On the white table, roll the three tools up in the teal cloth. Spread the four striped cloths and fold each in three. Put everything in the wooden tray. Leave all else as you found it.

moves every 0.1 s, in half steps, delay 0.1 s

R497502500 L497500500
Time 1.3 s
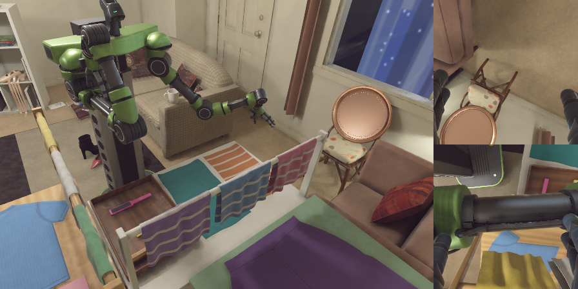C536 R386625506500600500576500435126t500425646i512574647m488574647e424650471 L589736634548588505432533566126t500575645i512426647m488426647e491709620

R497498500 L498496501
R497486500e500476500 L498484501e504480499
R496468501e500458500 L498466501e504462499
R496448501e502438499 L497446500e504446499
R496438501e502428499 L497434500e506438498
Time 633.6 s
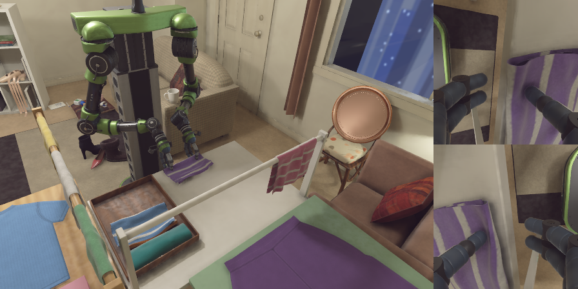C536 R447749532525592468447540575043t500470645i512529646m488529646e338704559 L479749556525592468557460428042t500530645i512471647m488471647e469700671

R498504501484500487500t500501500i500499500m500499500 L498504501484500490500t500499500i500501500m500501500
R498504501486500488500t500505499i500495499m500496499 L498504501486500488500t500495499i500504499m500505499
R500504503484500490500t500500501i500498501m500499501 L498504501486500488500t500500502i500501501m500501501
R500504503484500490500t500503501i500497501m500497501 L498504501486500488500t500498500m500502500
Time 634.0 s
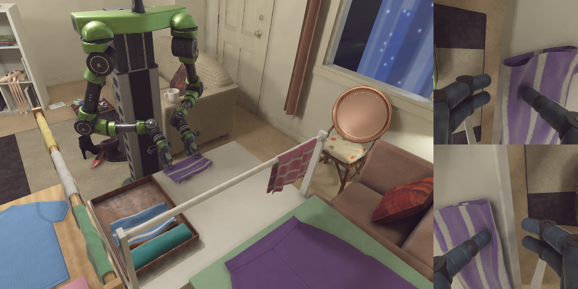C536 R447749532531587460450550571034t500475644i512525646m488525645e336703556 L479749556531587461554450432032t500525644i512476646m488476646e473699673

R500504503484500490500t500503501i500496501m500497501 L498504501486500488500t500492498i500506499m500506499
R498504501486500488500t500504500i500495500m500496500 L498504501484500490500t500496500i500504500m500504500
R498502501486500488500t500504500i500495500m500495500 L500504503486500488500t500498501i500504501m500503501
R497502502486500488500t500504500i500495500m500495500 L498502504486500488500t500499502i500503501m500503501
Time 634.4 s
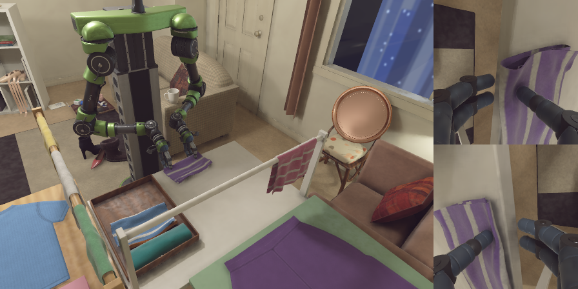C536 R447749532535582454453558567028t500478645i512521647m488522646e336703554 L479749556535582455551443436023t500520644i512480645m488480645e476698673

R497502505486500488500t500504500i500496500m500496500 L497502505486500488500t500497501i500504501m500504501
R495502507486500488500t500502499i500498499m500498499 L495502507486500488500t500496500i500505500m500505500
R495502507487500490500t500509497i500493498m500493498 L494502505487502490500t500496499i500503499m500503499
R495502507489500493500t500501500i500498500m500499500 L494502505489500493500t500489496i500508497m500508497
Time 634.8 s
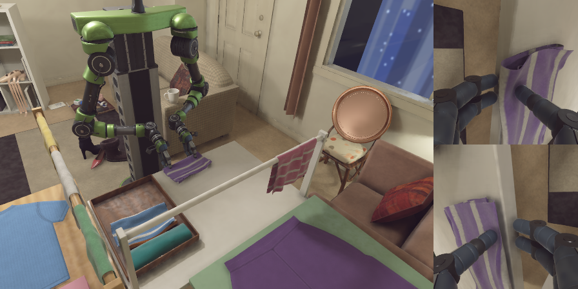C536 R447749532540575448457566562019t500482645i512517647m488518646e336702551 L479749556540576448547434441018t500519646i512483647m488484647e481698672

R497502505493500495500t500507498i500494498m500494499 L495500504492500496500t500497499i500503499m500503499
Rt500498502i500501501m500500501 L497502502496500498500t500492497i500506498m500506498
Rt500503499i500497499m500497499 Lt500488495i500510497m500510497
Rt500497501i500502501m500502501 Lt500489495i500509497m500509497
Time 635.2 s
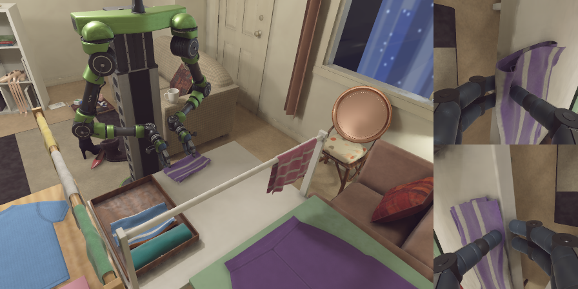C536 R447749533543571445460570559009t500487644i512512645m488513645e336702548 L478749557542572444545430444007t500513644i512489645m488489645e484698671

Rt500498501i500502501m500501501 Lt500493498i500506499m500505499
Lt500496499i500502500m500502500
Lt500498500i500501500m500500501
Lt500499500i500501500
R500504497 Lt500500501i500500501m500499500
Lm500499500
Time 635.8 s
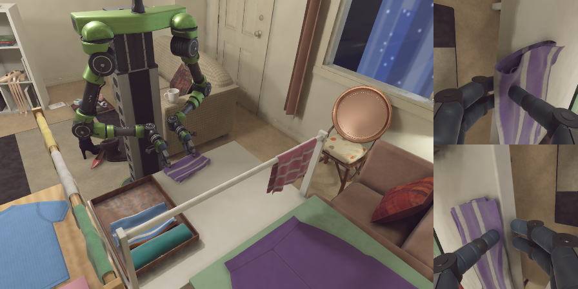C536 R446749533543571445460570559013t500484645i512514647m488514647e336702548 L478749557543571444545430444004t500512644i512490646m488491646e484698671

Lt500500501
hold
Li500500499
hold
Lm500500501
Rt500499500i500502500m500501500 Lt500501500
R500500500497500500500
R498498501495500497500t500497500i500503500m500503500
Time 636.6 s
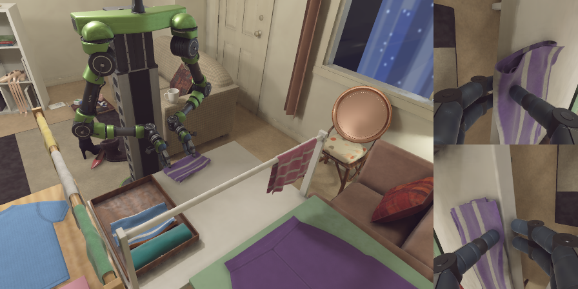C536 R446749532543571444460570559015t500484645i512515647m488515647e336702549 L478749557542571444545430444007t500513645i512489646m488490647e484698671

R500496503493500495500m500503500 Li500500501
R500498503492500493500t500496500i500504500m500505500
R501498502492500493500
R500500500495500497500t500495500i500505500m500505500
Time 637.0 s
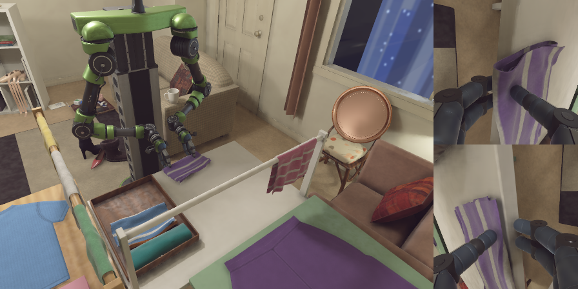C536 R447748533545568442462574556023t500480645i512519647m488519647e336702547 L478749557542571444545430444007t500514645i512489647m488490647e484698671

R502500499502500503500m500503500
R502502496511500507500t500496500i500505500m500504500
R505500493514500512500t500497500 L500502500
R505500491517500512500t500496500i500504500m500505500
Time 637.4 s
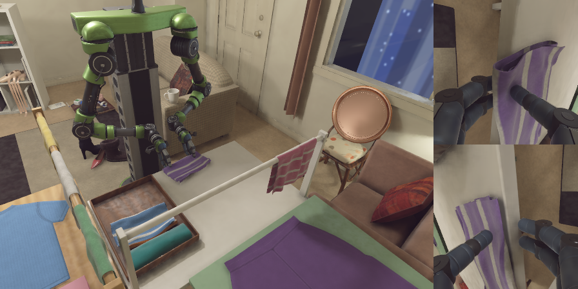C536 R447748532543571444460571558032t500475645i512524647m488524647e336702549 L478749557542571444545430444007t500514645i512489647m488490647e484698671

R507500489517500512500i500503500
R507502489517500512500t500496500i500504500m500505500
R508502491517500512500t500497500m500503500
R508502491516500513500t500495500i500505500m500504500
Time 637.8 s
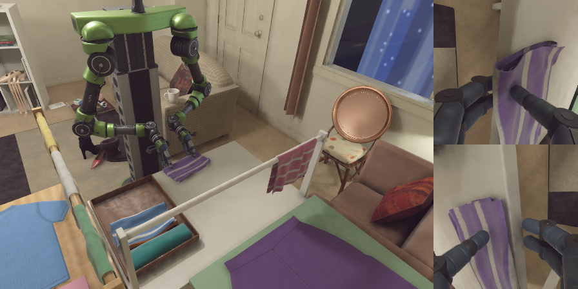C536 R448748531539578450456563564040t500471645i512528647m488528647e335703552 L478749557542571444545430444007t500514645i512489647m488490647e484698671

R508500491517500512500
R507502492517500512500t500496500i500505500m500504500
R505502493517500512500t500497500i500503500
R502504496518500514500
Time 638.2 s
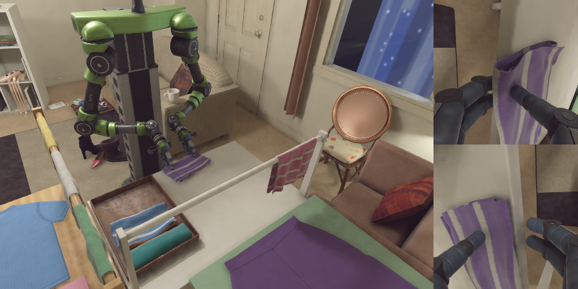C536 R449748530532585459451552570050t500466645i512533647m488532647e337704557 L478749557542571444545430444007t500514645i512489647m488490647e484697671

R500510497520500515500t500499500
R500510500516500513500t500503500i500498500m500498500
Rt500510498i500492499m500492499
R498506504501500502500t500501500i500499500m500499500
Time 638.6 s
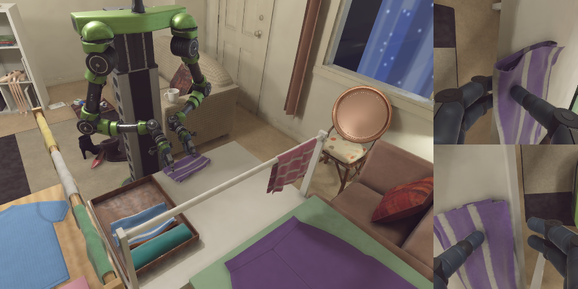C536 R449749530526591466448542574045t500469645i512531647m488531647e339705560 L478749557542571444545430444007t500514645i512489647m488490647e484697671

R495504507498500497500t500507499i500494499m500494499
R493504508493500495500t500501501i500498500m500498500
R493502508492500493500t500506499i500495499m500495499
R494504505489500493500t500502501i500498501m500498501
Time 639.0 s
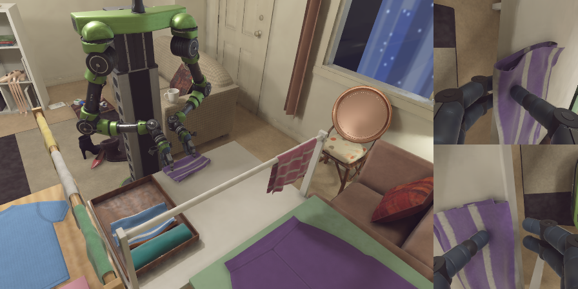C536 R448749530527589464449545573037t500473645i512527646m488526646e338704559 L478749557542571444545430444007t500514645i512489647m488490647e484697671

R497504505489500493500t500504499i500497500m500497500
R495504504488500492500t500510498i500493499m500493499
R497504505488500492500t500501500i500499500m500499500
R495504504487500490500t500505499i500495499m500495499
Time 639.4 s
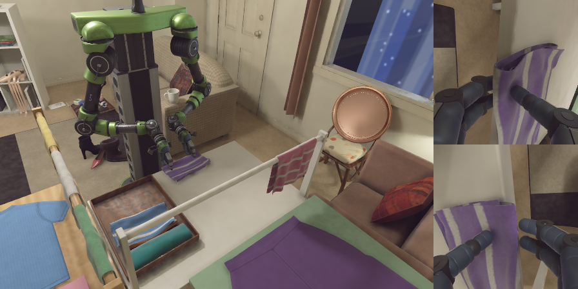C536 R448749531531586459451551571027t500479644i512522646m488522646e337704557 L478749557542571444545430444007t500514645i512489647m488490647e484697671

R497504505487500490500t500500501i500499501m500499501
R497502505487500490500t500502501i500497501m500497501
R497502505487500490500t500502501i500497501m500498501
R497502505486500488500t500505499i500496499m500496499
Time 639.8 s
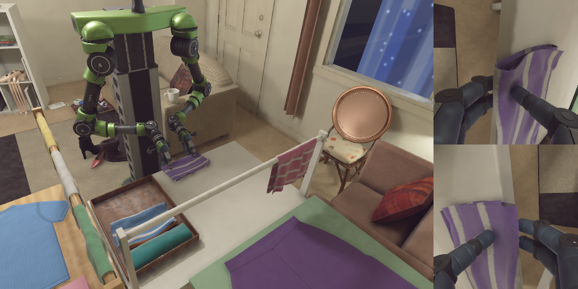C536 R447749532536580453454559566023t500479645i512519647m488519647e336703553 L478749557542571444545430444007t500514645i512489647m488490647e484697671

R495502507486500488500t500503500i500497500m500497500
R495502507486500488500t500502500
R497500505488500492500t500505499i500496499m500496499
R498500504492500493500t500502500i500497500m500497500
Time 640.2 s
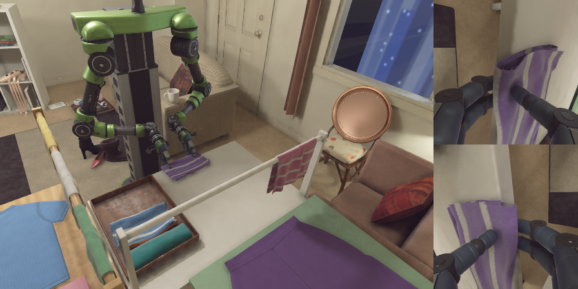C536 R447749532541574447458567561016t500483645i512516646m488516646e336702550 L478749557542571444545430444007t500514645i512489647m488490647e484698671

Rt500505499i500496499m500496499
R498502501t500511496i500491497m500491497
Rt500518491i500485494m500485494
Rt500513494i500489496m500489496
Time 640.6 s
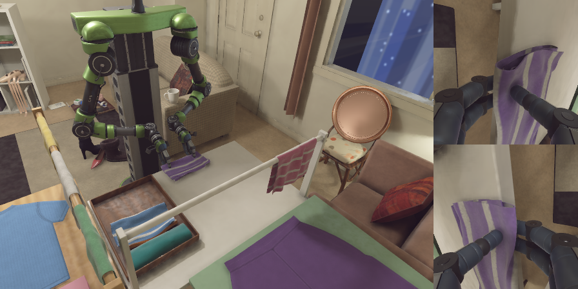C536 R447749533542573445459569560001t500491642i512508644m488509644e336702549 L478749557542571444545430444007t500514645i512489647m488490647e484697671

Rt500507498i500495499m500495499
Rt500503500i500498500m500497500
R498502501t500510496i500493497m500492497 L500500500t500494498i500504498m500504498
R498496501499500498500t500515493i500489495m500488495 L498494501t500488495i500510496m500509496
R498494501i500488495m500487495 Lt500481491i500515493m500514493
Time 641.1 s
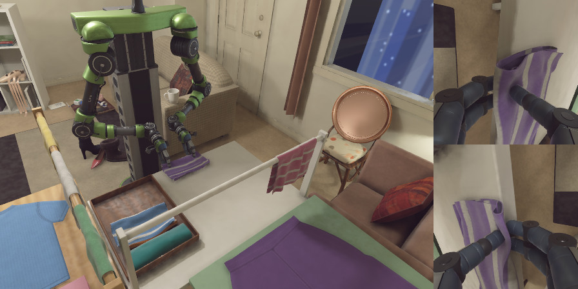C536 R447748533542572445459569560000t500491643i512508645m488508645e336702549 L478748557542571444545430444002t500511644i512491646m488492645e484697671

L498496501t500482491m500513494
Rt500515492m500488494 Li500513494
Rm500487494
hold
hold
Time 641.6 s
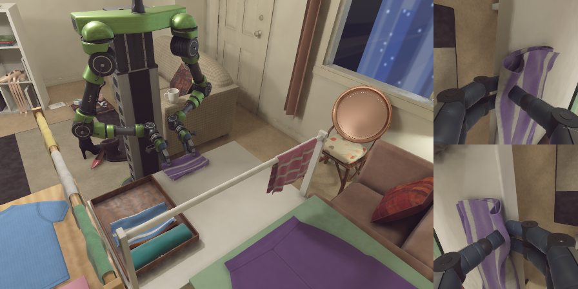C536 R446748533542572445460569560000t500491643i512507645m488508645e336702548 L478748557542571444545430444000t500510644i512493645m488493645e485697671

Ri500488495
hold
hold
L502502499
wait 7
R500498500 L500500500501500502500
R500494500 L500494500
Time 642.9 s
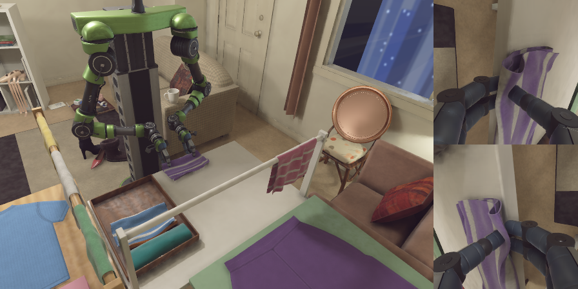C536 R446748533542572445460569560000t500491643i512507645m488508645e336702548 L478748557542571444545430444000t500510644i512493645m488493645e484697671

R500484500501500502500 L500484500504500502500
R502476499502500503500 L502476499504500502500
R502468496 L503470498504500502500
R503464495502500503500 L505464496504500502500
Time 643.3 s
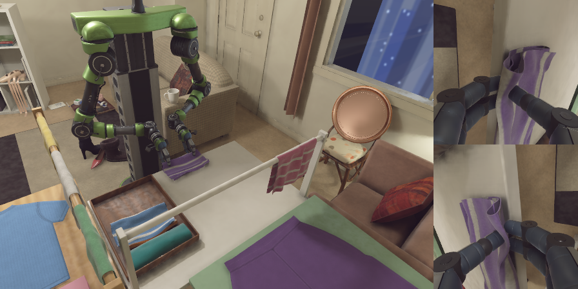C536 R447745533542573445459569560000t500491643i512507645m488508645e335702549 L478745557542573446546432443000t500510644i512493645m488493645e483697673

R505460493505498503500 L503460495505500503500
R507454492507498505500 L505454493505500503500
R507448489507500505500 L508448488507500505500
R510442487507500505500 L512442486507500505500
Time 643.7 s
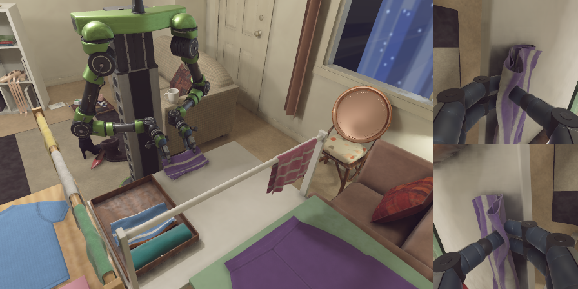C536 R447738532540575448457566562000t500491643i512507645m488508645e334702551 L479738556540575448547434441000t500510644i512493645m488493645e481697674

R512438483507500505500 L514438482507500505500
R517436479507500505500 L515436480507500505500
R517438476507500505500 L517436476507500505500
R519440475507500505500 L519438475507500505500
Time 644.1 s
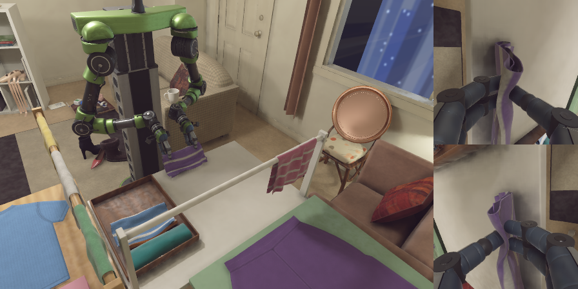C536 R450728529538578451455562564000t500491643i512507645m488508645e336703556 L481728553538579451549438438000t500510644i512492645m488493645e474698674

R520444471508502504500 L520442471508500507500
R524446469511506504500 L524446469508500507500
R527448463512508503500 L527450463508500507500
R532450460512510503500 L532452460508500507500
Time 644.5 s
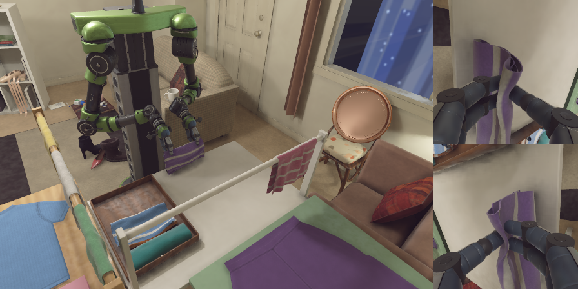C536 R453719524535582454455557568000t500491643i512507645m488508645e343706560 L484719549535582455551443436000t500510644i512492645m488493645e466702668

R535454454511510501500 L535454454508500507500
R539454449511510501500 L539454449508500507500
R541456445511510501500 L541456445509500505500
R541458442511508501500 L542458444509500505500
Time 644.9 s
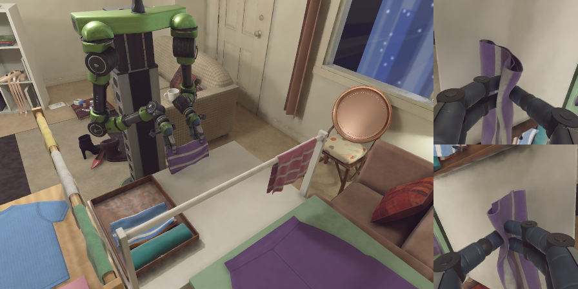C536 R459711517531585458458552574000t500491643i512507645m488508645e358710563 L490711541532585458553448433000t500510644i512492645m488493645e460707654

R537466447511508501500 L539466449508500504500
R530474458508506501500 L532474460507500505500
R519484475 L520484474
hold
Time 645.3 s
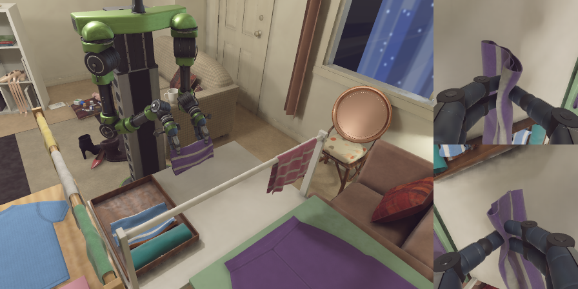C536 R465705509529588462461547579000t500491643i512507645m488508645e371711561 L496706533529588463555453431000t500510644i512492645m488493645e460710639

R502498499
hold
hold
R500502500
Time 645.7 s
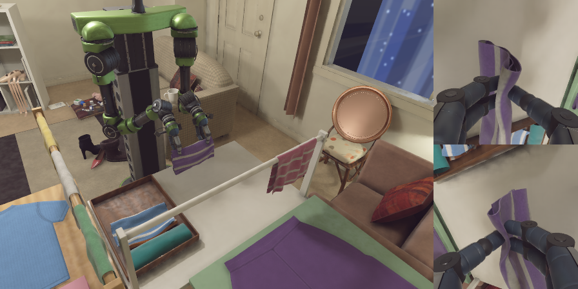C536 R465705508529588462461547579000t500491643i512507645m488508645e372711561 L497705532529588463555453431000t500510644i512492645m488493645e460711638

hold
B500494500
B500482500
B500466500
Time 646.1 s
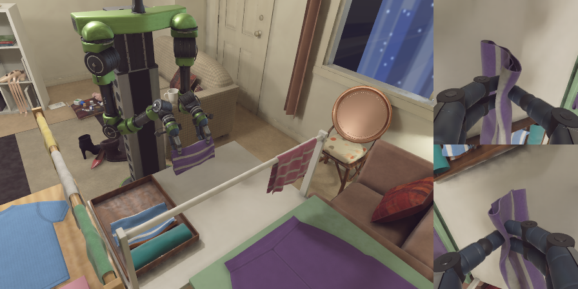C536 R465705508529588462461547579000t500491643i512507645m488508645e371711561 L497705532529588463555453431000t500510644i512492645m488493645e460711637

R489502496502500499500 B500452500
B500443500
B500441500
B500444500
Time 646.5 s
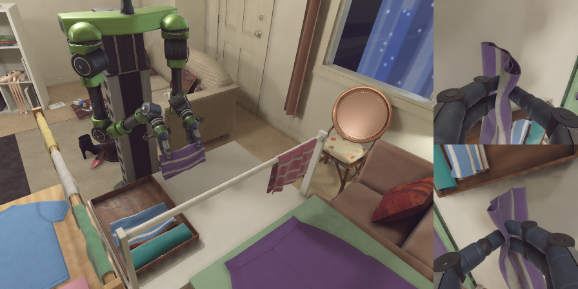C536 R448705495529588463461546580000t500491643i512507645m488508645e352711547 L480705519529588463555453431000t500510644i512492645m488493645e441711623

B500454500
B500467500
B500484500
hold
